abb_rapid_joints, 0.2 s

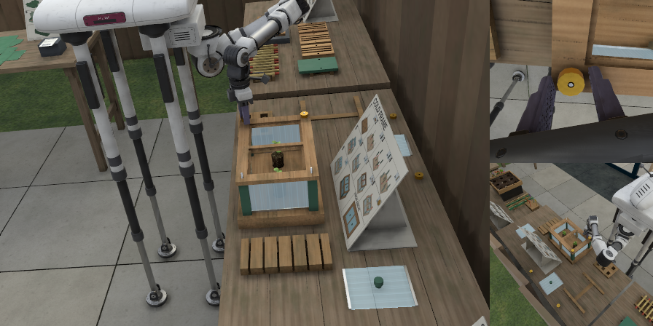R joints -18 111 74 145 65 81 -146, 369 -231 190, 0 -1 -100, 31 -95 1, 37. Torso joints 613. Base. Camera 519 -1766 1058, -9 82 -56, 99 3 -11
MoveAbsJ [-18.0,111.3,73.9,145.5,65.3,81.1,-146.4], vmax, fine, tool0;
g_MoveTo 36.9;
Set_torso [613.4];
Set_base [0.0,0.0,0.0];

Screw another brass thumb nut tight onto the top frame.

MoveAbsJ [-16.4,105.8,72.6,145.4,67.2,86.2,-120.2], vmax, fine, tool0;
g_MoveTo 0.0;
Set_base [-0.1,0.1,0.0];
